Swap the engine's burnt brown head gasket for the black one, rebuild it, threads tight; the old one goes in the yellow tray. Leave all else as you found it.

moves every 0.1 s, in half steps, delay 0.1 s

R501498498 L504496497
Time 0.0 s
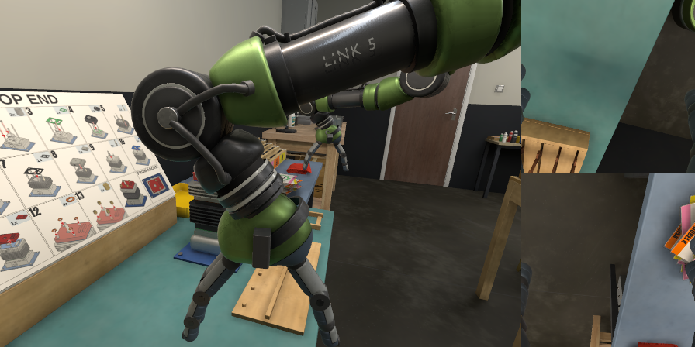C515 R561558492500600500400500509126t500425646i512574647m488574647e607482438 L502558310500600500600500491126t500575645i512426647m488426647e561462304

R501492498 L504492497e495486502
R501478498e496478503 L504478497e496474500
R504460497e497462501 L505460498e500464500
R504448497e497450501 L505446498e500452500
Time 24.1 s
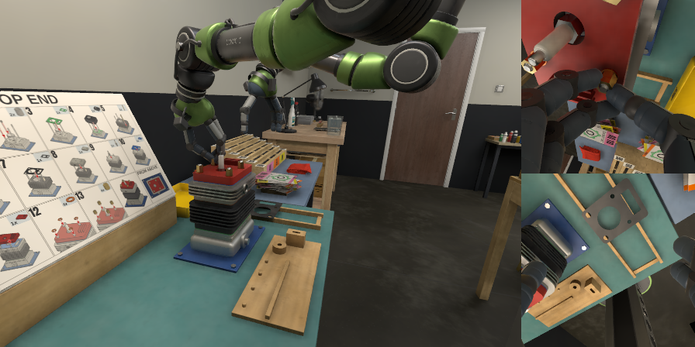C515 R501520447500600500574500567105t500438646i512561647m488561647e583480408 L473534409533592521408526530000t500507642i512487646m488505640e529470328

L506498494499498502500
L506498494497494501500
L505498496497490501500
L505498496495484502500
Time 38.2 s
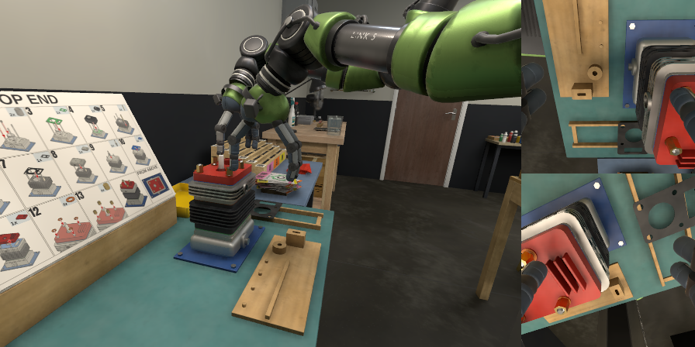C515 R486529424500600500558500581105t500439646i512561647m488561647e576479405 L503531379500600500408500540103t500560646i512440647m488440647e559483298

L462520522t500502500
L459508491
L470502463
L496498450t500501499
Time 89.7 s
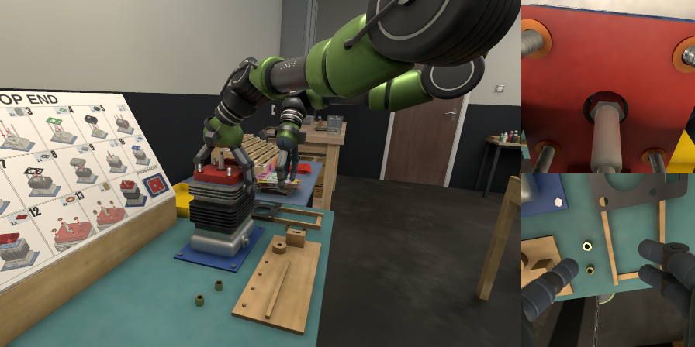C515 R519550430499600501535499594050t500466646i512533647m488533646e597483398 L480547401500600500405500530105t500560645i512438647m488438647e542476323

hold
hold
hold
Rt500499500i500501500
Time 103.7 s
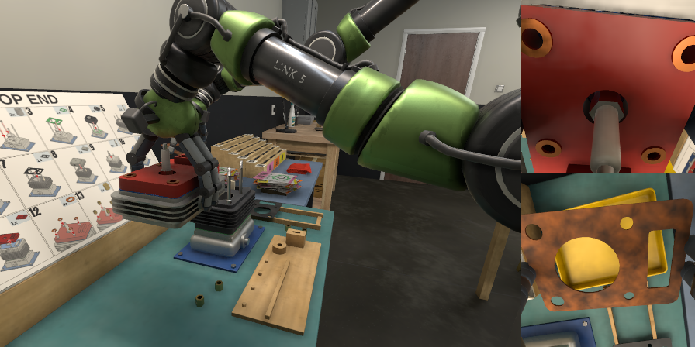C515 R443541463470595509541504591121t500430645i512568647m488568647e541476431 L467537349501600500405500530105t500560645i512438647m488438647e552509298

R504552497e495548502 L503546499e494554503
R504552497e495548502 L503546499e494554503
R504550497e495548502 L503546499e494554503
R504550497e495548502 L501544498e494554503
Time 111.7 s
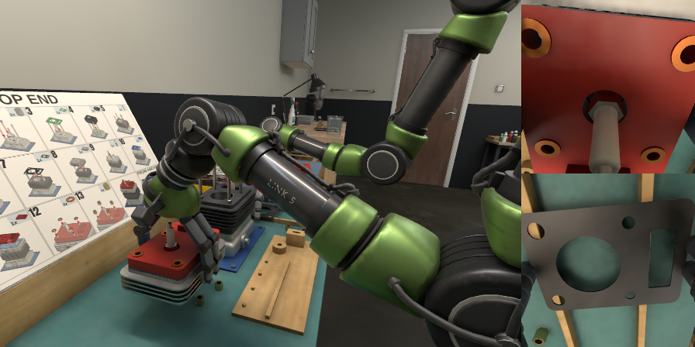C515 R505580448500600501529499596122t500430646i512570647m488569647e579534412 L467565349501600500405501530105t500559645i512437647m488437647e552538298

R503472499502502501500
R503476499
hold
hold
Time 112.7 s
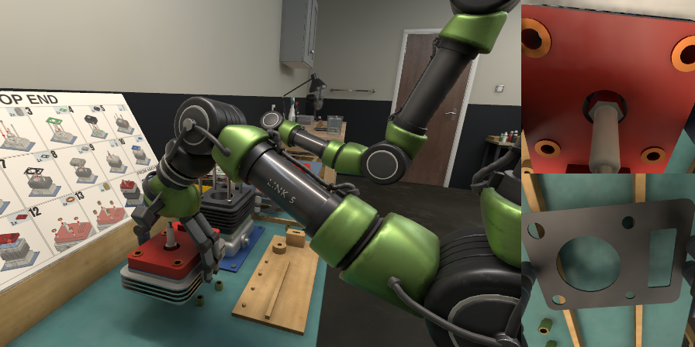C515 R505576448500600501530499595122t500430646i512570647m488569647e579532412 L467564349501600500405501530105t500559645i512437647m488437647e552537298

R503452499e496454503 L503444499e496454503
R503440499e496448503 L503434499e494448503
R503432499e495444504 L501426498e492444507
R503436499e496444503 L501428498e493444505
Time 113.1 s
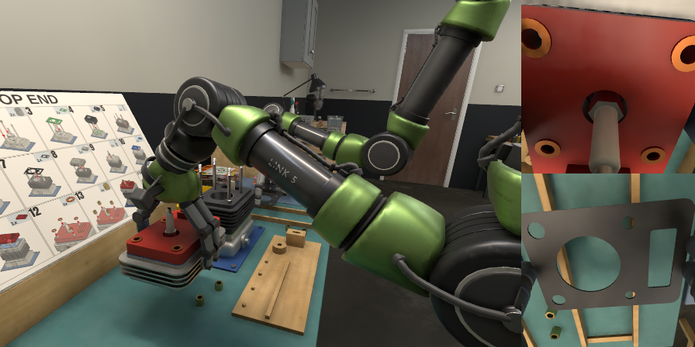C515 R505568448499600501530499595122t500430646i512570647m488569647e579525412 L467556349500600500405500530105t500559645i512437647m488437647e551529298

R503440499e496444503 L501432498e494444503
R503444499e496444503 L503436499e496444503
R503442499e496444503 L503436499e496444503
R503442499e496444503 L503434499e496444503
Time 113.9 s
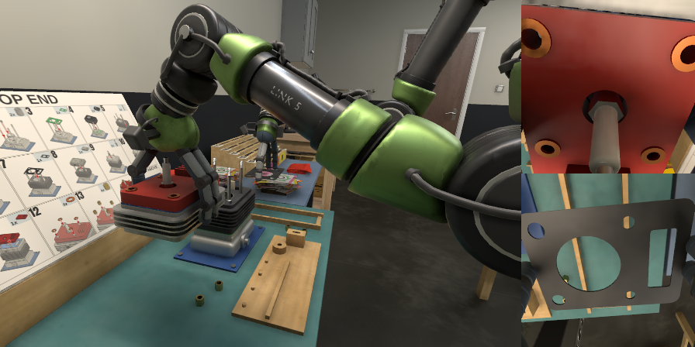C515 R506549448499600501530499595122t500430646i512570647m488569647e579506412 L467537349501600500405500530105t500559645i512437647m488437647e551511298

R503444499e496444503 L504436497e496444503
R503444499e496444503 L501436498e496444503
R503444499e496444503 L501436498e495444504
R503442499e496444503 L501436498e494444503
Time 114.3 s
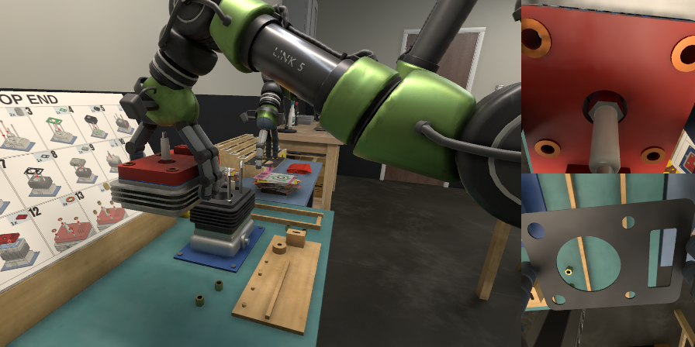C515 R505540448500600501530499595122t500430646i512570647m488569647e579497412 L467528349501600500405500530105t500559645i512437647m488437647e551502298

R503444499e496444503 L503438499e496444503
R503442499e496444503 L503436499e496444503
R504444497e497444501 L503438499e496444503
R504444497e497444501 L503438499e496444503
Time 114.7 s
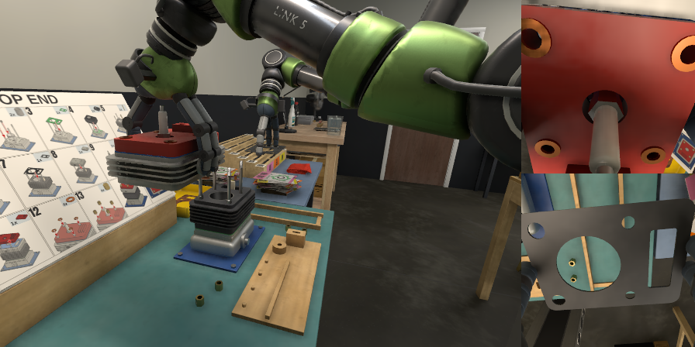C515 R505531448500600501530499595122t500430646i512570647m488569647e579488412 L467519349501600500405500530105t500559645i512437647m488437647e551493298

R504448497e497444501 L503442499e496444503
R503456499e497446501 L504450497e499446502
R503468499e497458501 L504462497e500460500
L504474497
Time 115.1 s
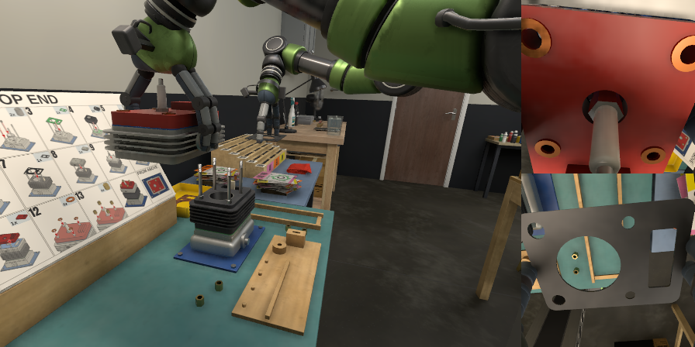C515 R505523448499600501530499595122t500430646i512570647m488569647e579480412 L467511349501600500405500530105t500559645i512437647m488437647e552484298

hold
hold
hold
R492500473
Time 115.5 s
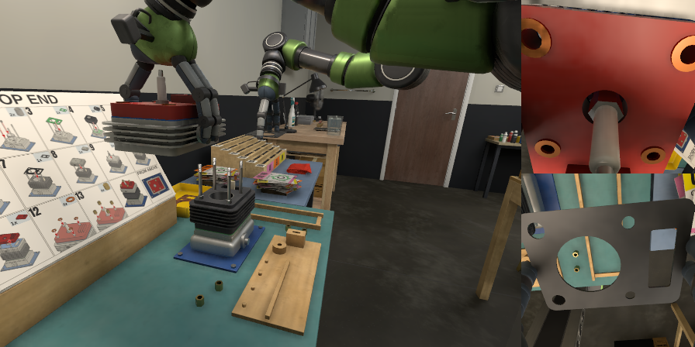C515 R505522448500600501530499595122t500430646i512570647m488569647e579479412 L467510349501600500405501530105t500559645i512437647m488437647e552483298

R483504445 L503490499
R468508409499500502500
R457510384
R445508373t500513503m500487503
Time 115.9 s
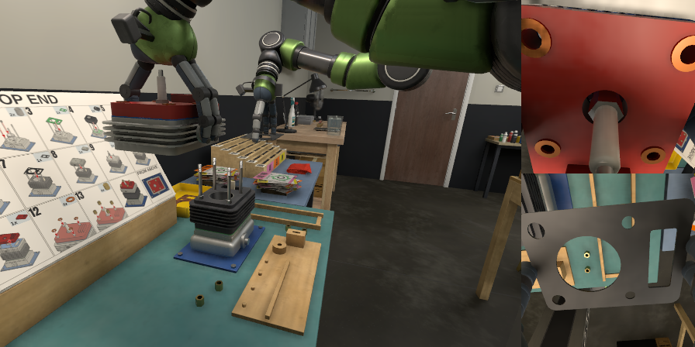C515 R501523436499600501530499595122t500430646i512570647m488569647e580480408 L467510349501600500405501530105t500559645i512437647m488437647e552483298

R436506368
R432502371497500501500
R430500374
R437506387
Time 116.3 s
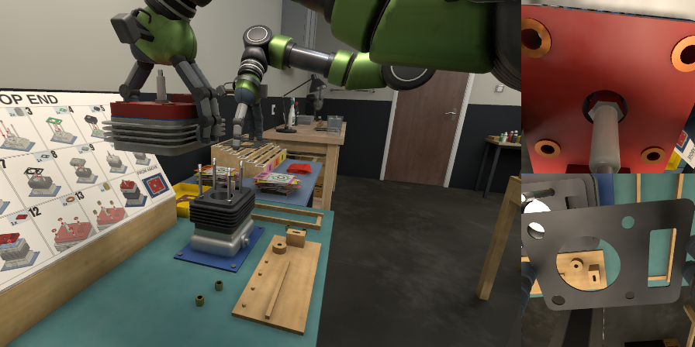C515 R489524415500600501530499595122t500430646i512569647m488569647e576479403 L467510349501600500405501530105t500559645i512437647m488437647e552483298

R446512404
R463522431
R477526455
R489522478
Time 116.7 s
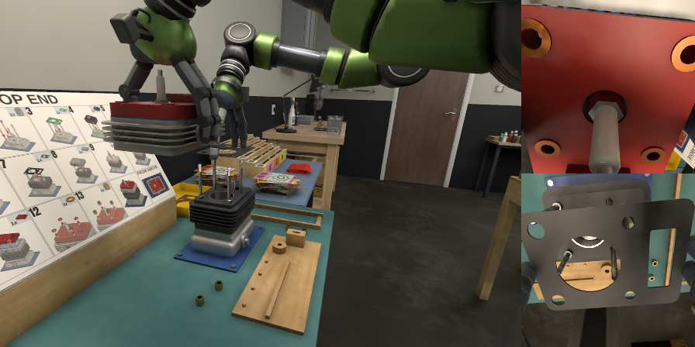C515 R481528402500600501530500595122t500430646i512569647m488569647e572478401 L467510349501600500405501530105t500559645i512437647m488437647e552483298

hold
hold
R503498499499500502500
hold
hold
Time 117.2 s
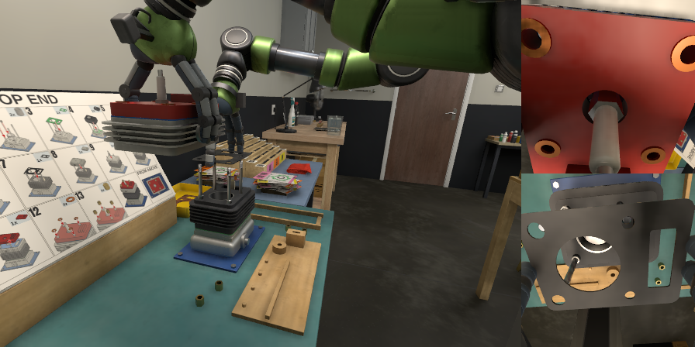C515 R480529401499600500530500595122t500430646i512569647m488569647e571478400 L467510349501600500405501530105t500559645i512437647m488437647e552483298

hold
hold
hold
R505496498
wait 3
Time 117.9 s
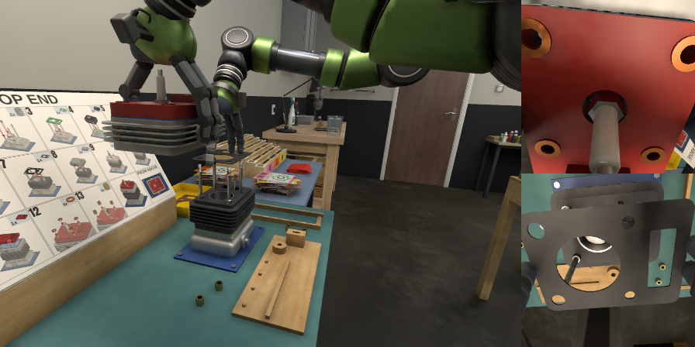C515 R481529401499600500530500595122t500430646i512569647m488569647e572478400 L467510349501600500405501530105t500559645i512437647m488437647e552483298

R503506502
R503514502
R503518502
R502516501
R503518499
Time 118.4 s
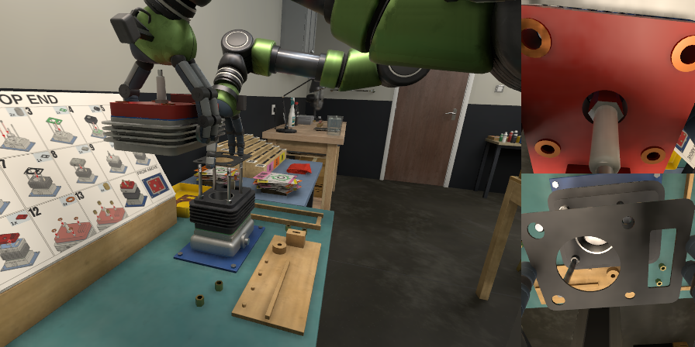C515 R481532401499600500530500595122t500430646i512569647m488569647e572478400 L467510349501600500405501530105t500559645i512437647m488437647e552483298

R503520499
R503530499
R504540500
R503548499
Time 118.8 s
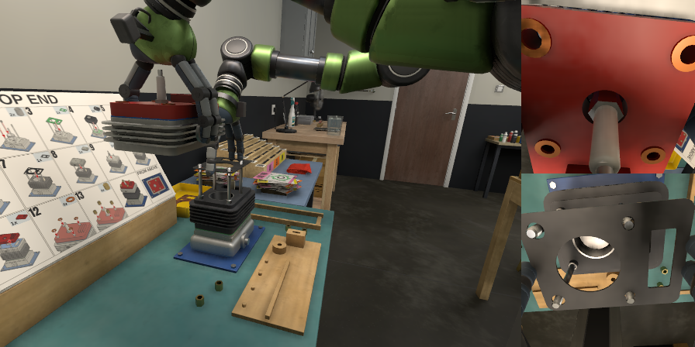C515 R481536401499600500530500595122t500430646i512569647m488569647e572478400 L467510349501600500405500530105t500559645i512437647m488437647e552483298

R504552500
R503550499
R503544499
R503536499
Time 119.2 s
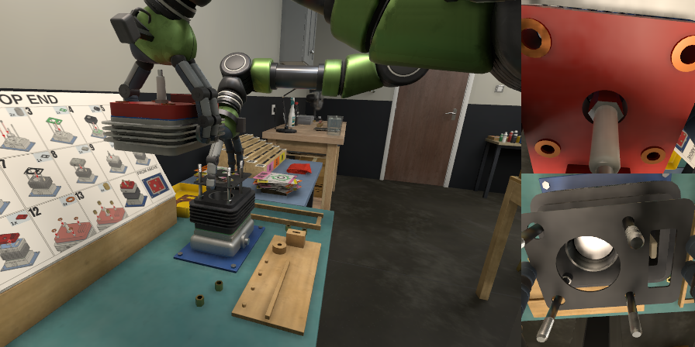C515 R481545401499600500530500595122t500430646i512569647m488569647e571478401 L467510349501600500405501530105t500559645i512437647m488437647e552483298

R503526499
hold
R503506499
hold
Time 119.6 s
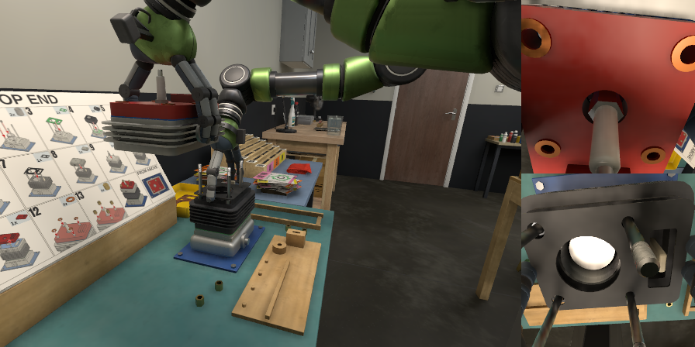C515 R481549401499600500530500595122t500430646i512569647m488569647e570477401 L467510349501600500405501530105t500559645i512437647m488437647e552483298

hold
hold
R503500499
R503502499
R503506499502500501500
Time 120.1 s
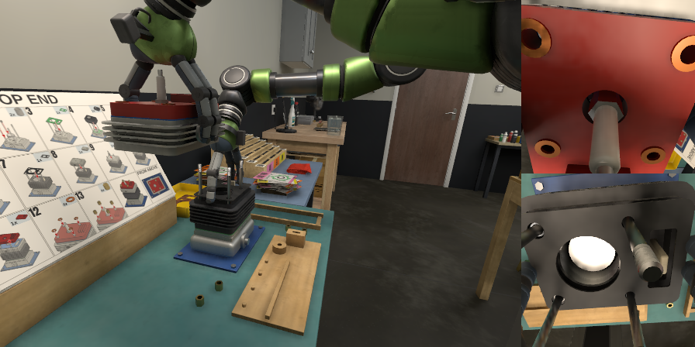C515 R480550401499600500530500595122t500430646i512569647m488569647e570477401 L467510349501600500405501530105t500559645i512437647m488437647e552483298

R503508499
R503508499
R503508499t500509502i500492502m500490502
Rt500503501i500497501m500497501
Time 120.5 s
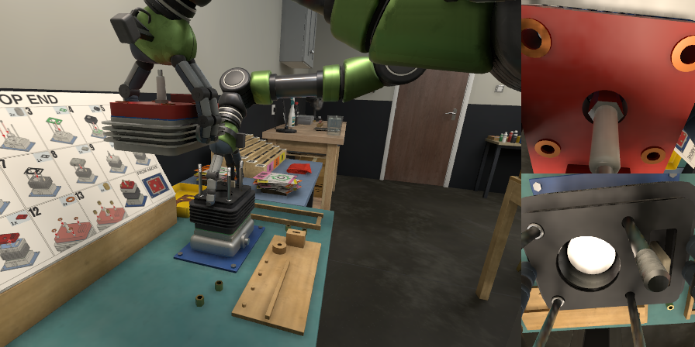C515 R480551401499600501530500595122t500430646i512569647m488569647e570477401 L467510349501600500405501530105t500559645i512437647m488437647e552483298

Rt500499500i500501500m500501500
Rt500498500i500502500m500502500
Rt500497500i500503500m500503500
Rt500496499i500504499m500504499
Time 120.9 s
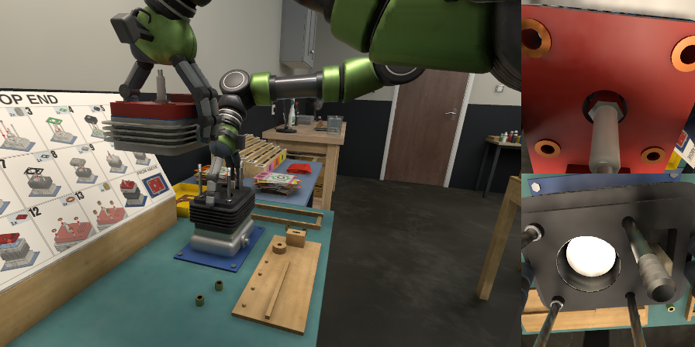C515 R480552401499600501530500595126t500427645i512572647m488572647e570477401 L467510349501600500405501530105t500559645i512437647m488437647e552483298

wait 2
Rt500498500m500502500
Ri500501500m500501500
hold
Ri500501500
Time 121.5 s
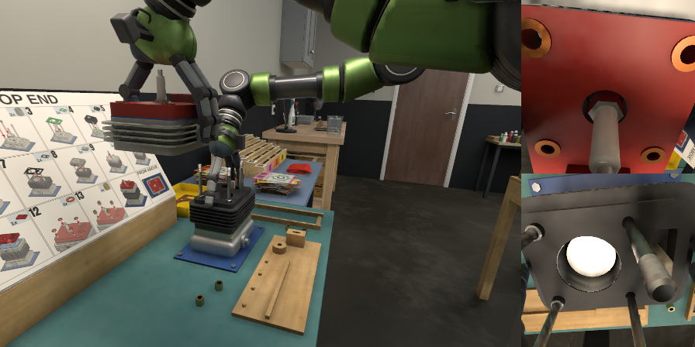C515 R480552401498600501530500595126t500423645i512576646m488576646e570477401 L467510349501600500405501530105t500559645i512437647m488437647e552483298

R504496500
R504486500
R504472500
R503446499
R503422499
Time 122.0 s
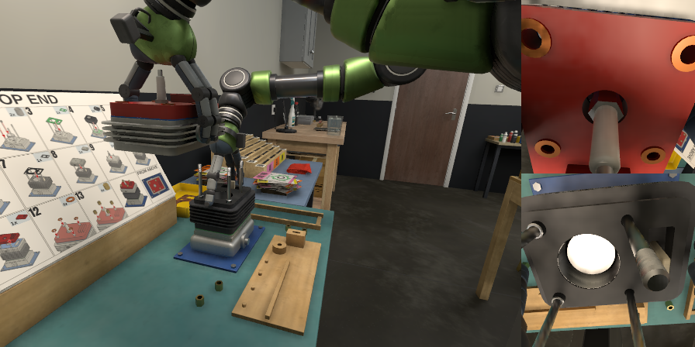C515 R481549401498600501530500595126t500423645i512576646m488575646e571478400 L467510349501600500405501530105t500559645i512437647m488437647e552483298

R503404499
R504396500
R504406500
R504422500
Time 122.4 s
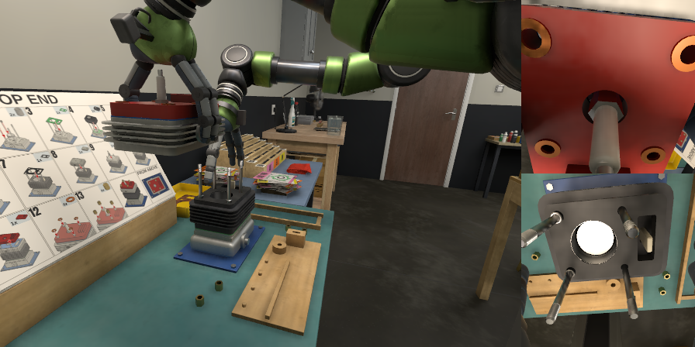C515 R480534401498600501530500595126t500423645i512576646m488575646e572478400 L467510349501600500405501530105t500559645i512437647m488437647e552483298

R504450500
hold
R503490499
hold
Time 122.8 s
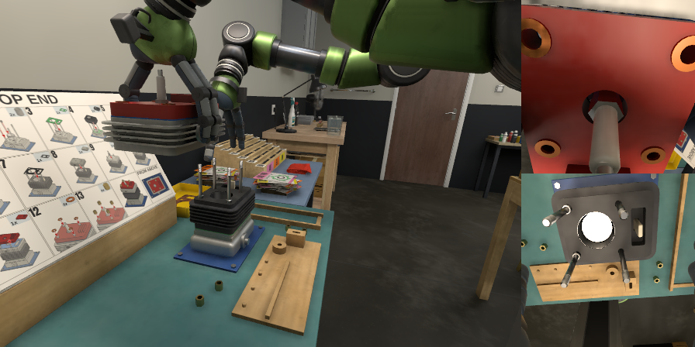C515 R481526401498600501530500595126t500423645i512576646m488575646e572478400 L467510349501600500405501530105t500559645i512437647m488437647e552483298

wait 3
Rt500501500i500499500
Ri500498500m500499500
Rt500502501i500498501
Rm500499501
hold
hold
Rm500499500
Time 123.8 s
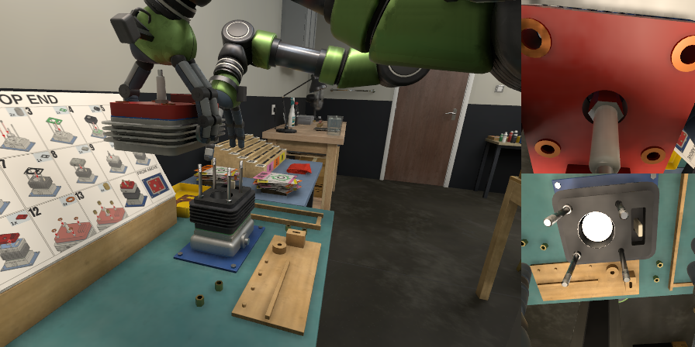C515 R481526401498600501530500595126t500425646i512574647m488574647e572478400 L467510349501600500405501530105t500559645i512437647m488437647e552483298

hold
R509498500t500508500i500491500m500492500
R518498505t500512500i500488500m500488500
R529500509i500490499m500489499
R536500513t500510499i500490499m500490499
R541500516t500510500i500489500m500489500
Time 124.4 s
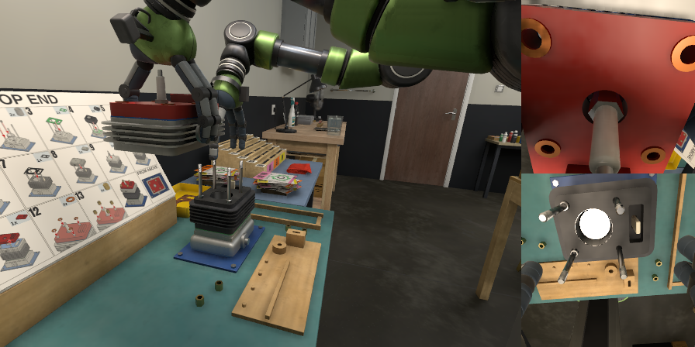C515 R483526402498600501530500595107t500437646i512562647m488561647e575479400 L467510349501600500405501530105t500559645i512437647m488437647e552483298

R548502517t500511500i500488500m500488500
R551502519500502500500t500511500i500488500m500488500
R556504520502504501500t500511500i500488500m500488500
R559504521503506499500t500511500i500488500m500488500
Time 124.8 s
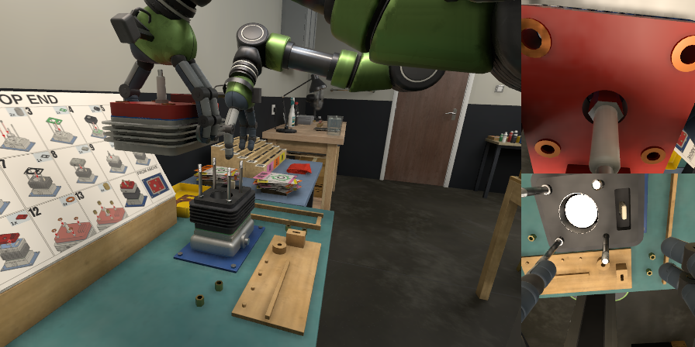C515 R490527405498600501531500595080t500450646i512547647m488547647e581481400 L467510349501600500405501530105t500559645i512437647m488437647e552483298

R563504522503506499500t500511500i500488500m500488500
R565504523503508499500t500511500i500488500m500488500
R564504524503508499500t500512500i500488500m500488500
R564506524504506500500t500512500i500488500m500488500 L506490515
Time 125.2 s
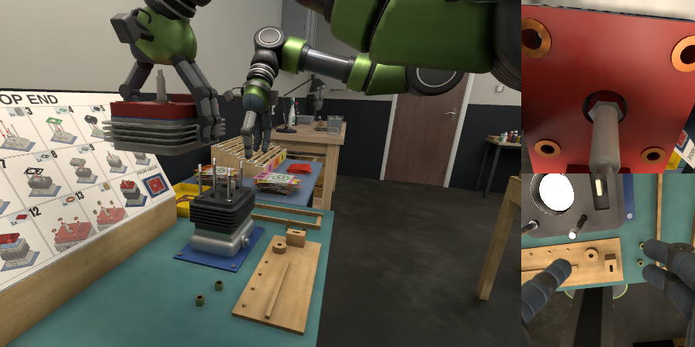C515 R500528409498600502534499594052t500464646i512533647m488533647e590483398 L467510349501600500405501530105t500559645i512437647m488437647e552483298

R564510524504506500500t500513500i500488500m500488500 L513490542
R563518522504506500500t500513500i500488500m500489500 L520490575499500502500
R559526521503508499500t500507498i500495499m500496499 L527490600
R553536520503506499500t500519492i500485495m500485495 L530490615
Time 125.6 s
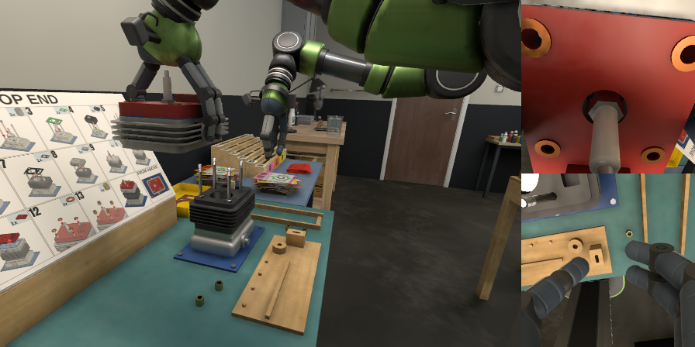C515 R510530413498600504538497593023t500479646i512519647m488519647e599484395 L469510356500600500405500530105t500559645i512437647m488437647e550482301

R548544517503506499500t500506498i500496499m500496499 L531492620
R541552513503506499500t500514495i500489497m500489497 L532490623
R532558509504508500500t500496503i500502502m500502502 L532490623
R524562506504508500500t500493504i500505502m500505502 L532490623
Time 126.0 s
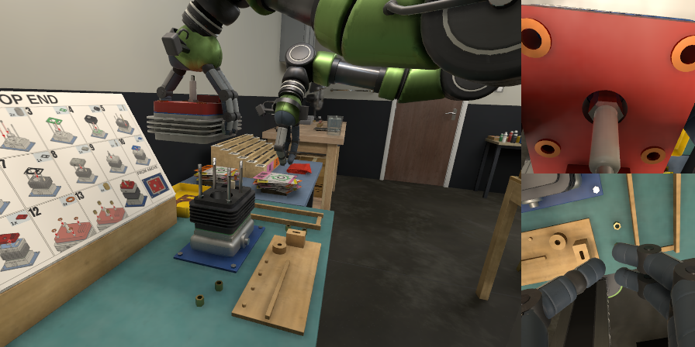C515 R518538416499600505541495591000t500492641i512510644m488510644e605484393 L473510376500600499405500530105t500559645i512437647m488437647e545480311

R519562504504506500500 L532492623
R515564502503506499500 L528508610
R512564502503506499500 L523532586
R511562501503508499500 L515552554
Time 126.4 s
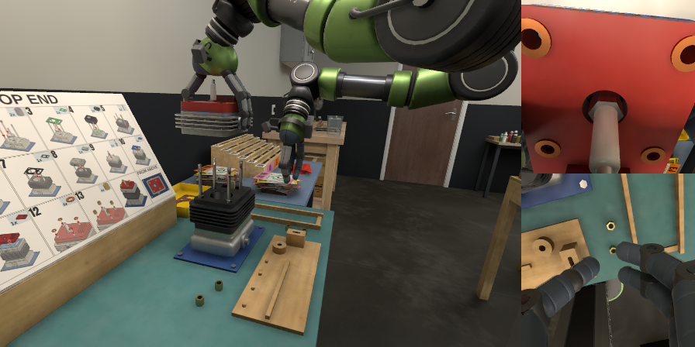C515 R520548417500600507545493589015t500484646i512516646m488516646e607484392 L478511396500600499405500530105t500559645i512437647m488437647e542476322

R509558500504508500500 L510558526
R508556498504506500500 L505550507
R508552498504506500500 L502538497
R508550498504506500500 L500528496
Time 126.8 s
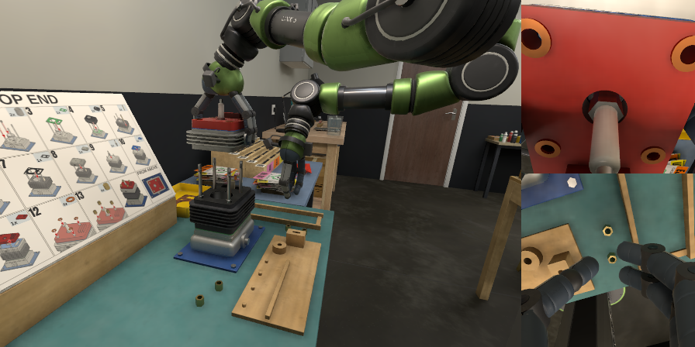C515 R521559417501600509548492587015t500483646i512516646m488516646e607484392 L480522401500600499405500530105t500559645i512437647m488437647e542476323

R505546498504508500500 L502520497
R505544498 L501516498
R503540499502506501500 L504512497
R503536499502506501500 L501508498
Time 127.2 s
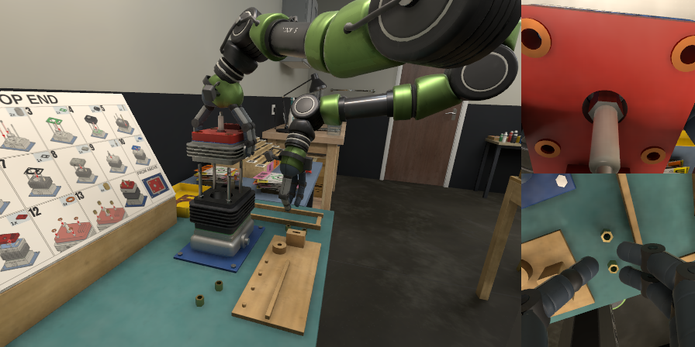C515 R522567418501599511552490585015t500483646i512516646m488516646e606484392 L479527401500600500405500530105t500559645i512437647m488437647e543476323

R504532497 L502508497
R504530497 L502504497
R504526497
R504522497
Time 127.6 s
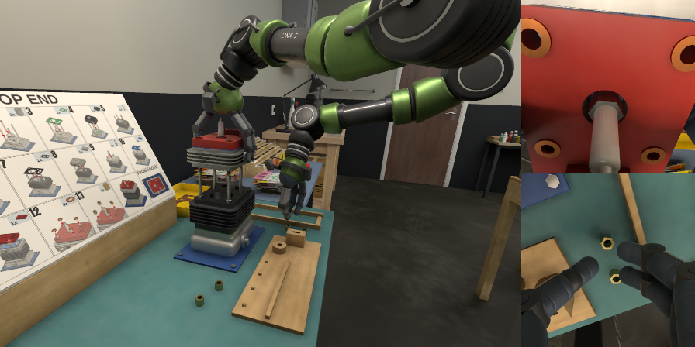C515 R522572418501599512553489584015t500483646i512516646m488516646e605484393 L479529401500600500405500530105t500559645i512437647m488437647e543476322

R503520499
R501514498
hold
hold
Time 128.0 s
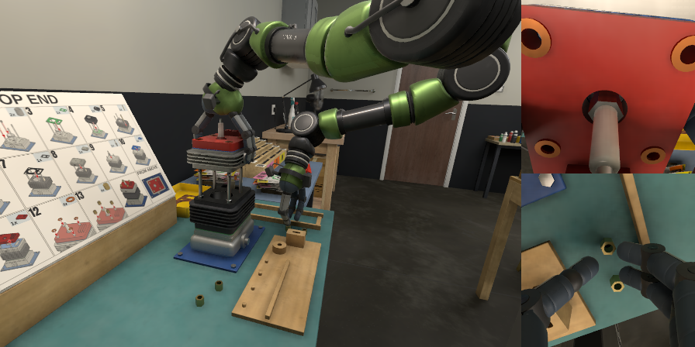C515 R522576418501599512554489584015t500483646i512516646m488516646e604484394 L479530401500600500405500530105t500559645i512437647m488437647e543476322

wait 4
R502498497 L502490497
L500490496
hold
R502498497
hold
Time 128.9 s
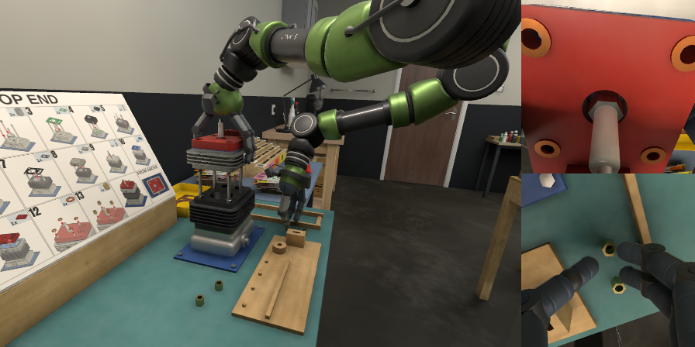C515 R522576418501599512553489584015t500483646i512516646m488516646e604484393 L479530401500600500405500530105t500559645i512437647m488437647e543476322

hold
L503502499t500457497i500534500m500534500
L503514499t500464500i500528501m500528501
L504530497t500472502i500523502m500523502
L502538497t500478503i500519502m500519502
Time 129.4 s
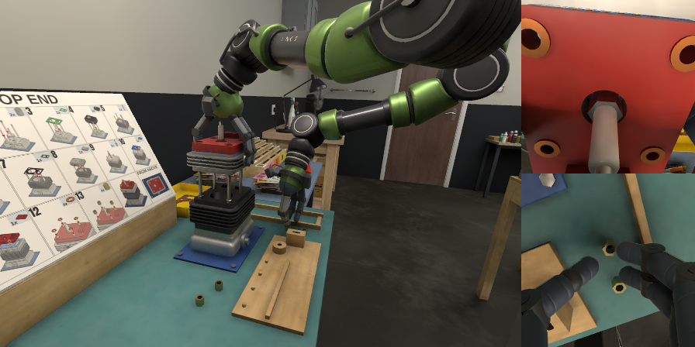C515 R522576417501599512553489584015t500483646i512516646m488516646e604484393 L479533401500600500405500530106t500559646i512436647m488436647e543476322

L502538497t500481502i500517502m500516502
L502536497t500482502i500516502
L501530498t500483502
R501500498500504500500 L501526498t500485502m500515502
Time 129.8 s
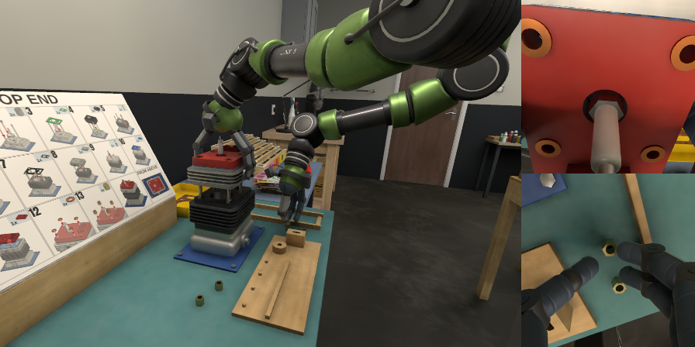C515 R522576417501599512553489584015t500483646i512516646m488516646e604484393 L479540401500600500405500530107t500560646i512436647m488436647e542476322

R503510499501516498500 L501520498502500501500i500515502
R502520501503530499500 L501516498t500486502i500514502m500514502
R504526500503528499500 L501516498
R503524499 L502516497t500487502
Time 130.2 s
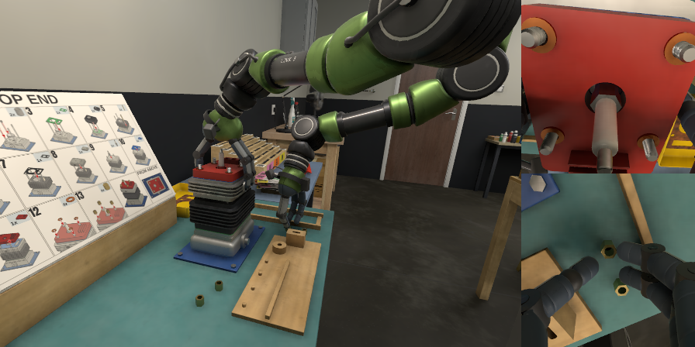C515 R523579418503599512563488577015t500483646i512516646m488516646e603484394 L479544401500600500405499530107t500560647i512436646m488436646e542476323

R501520498 L502520497
R498514499t500505500i500496501m500497501 L502530497t500491501i500511501m500511501
R500510500m500496501 L502530497t500497501i500504501m500504501
Rt500506500i500495500m500495500 Lt500501500i500499500m500499500
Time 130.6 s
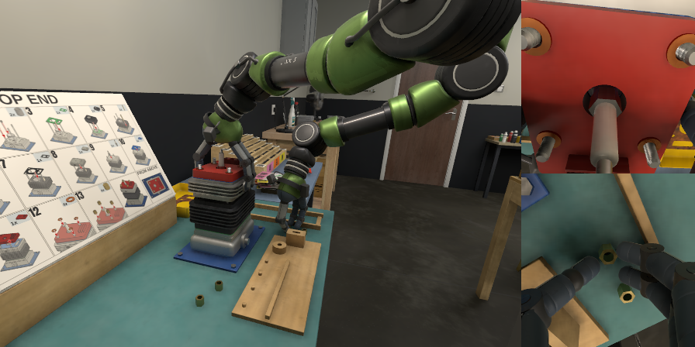C515 R523581418504599512565488575010t500487646i512514647m488514647e602484394 L479546401500600501405500530108t500560646i512435646m488435646e542475324

Rt500505500i500493500m500494500 Lt500502500i500499501m500499501
Rt500499500i500498499m500494500 Lt500503500i500498501m500498501
R503502499500500500500t500499500m500494500
Rt500502499i500495498m500499499 Lt500502500
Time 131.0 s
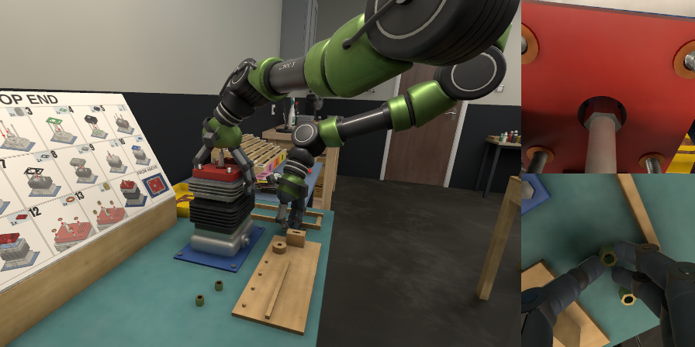C515 R522582418504599512565488575005t500488645i512513648m488508647e602484394 L479548401500600500405500530115t500564646i512431646m488431646e542476324

Rt500507498i500491498m500497498
Rt500512496i500488496m500494497 Lt500501501m500501500
Rt500514494i500486495m500492496
hold
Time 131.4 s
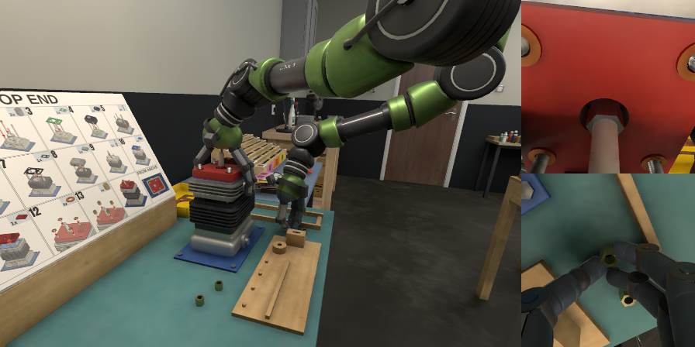C515 R522582418504599512565489575000t500491645i512513648m488502644e602484394 L479548401500600500405500530117t500566647i512431647m488432647e542476324

Rt500511495i500485494 L502498497t500499500
Ri500484493m500498499 L502496497
R503498499 L502492497t500498500
R503494499 L501486498
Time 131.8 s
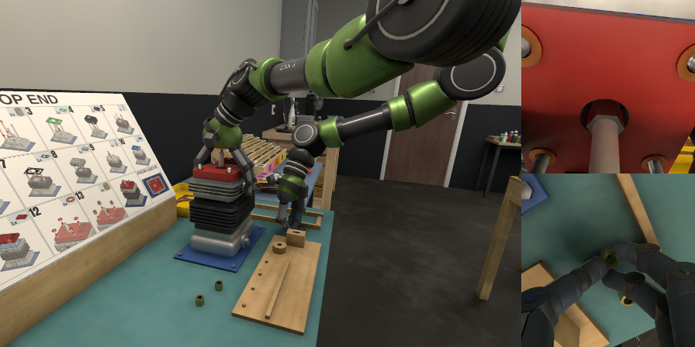C515 R522582418504599512565488575000t500492645i512513648m488501643e602484394 L479548401500600500405500530117t500565647i512431647m488432647e542476323

R503484499 L501470498
R501470498 L501454498
R501444498 L503436499
R500418496500498500500 L502426497t500500499i500504500m500504500
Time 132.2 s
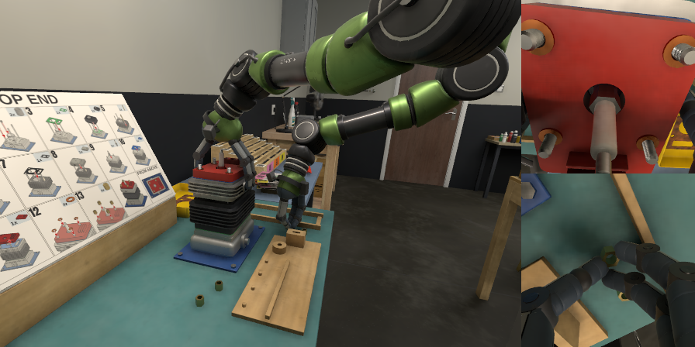C515 R523578418504599512565489575000t500492645i512513648m488501643e604484393 L479541401500600500405500530115t500564647i512431647m488432647e542476322

R497386496500488500500 L503430495t500492499i500512500m500512500
R494362494500476500500 L501442489t500492499i500512500m500512500
R490342492500466500500 L500454479t500491499i500511500m500512500
R484336489500460500500 L498462467t500490499i500512500m500512500
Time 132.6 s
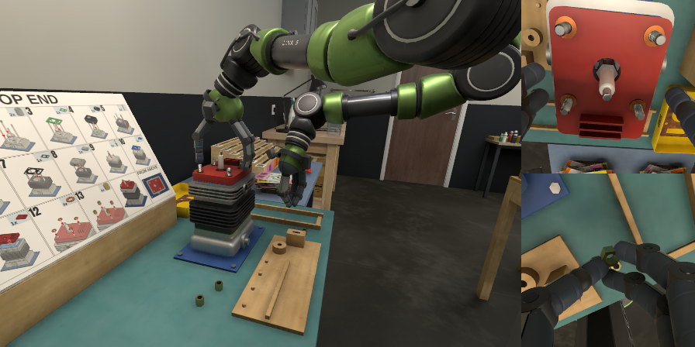C515 R521557417502599512557489581000t500492645i512513648m488501643e609484391 L479531400499600500405499530094t500556646i512444647m488445647e543477321

R466338479501458498500 L497472452500498500500t500489500i500512500m500512500
R442352468501458498500 L497478439498498499500t500488500i500512500m500512500
R416386453501458498500 L496488429498496499500t500488500i500512500m500512500
R397424443501458498500 L495494422497496498500t500488500i500512500m500512500
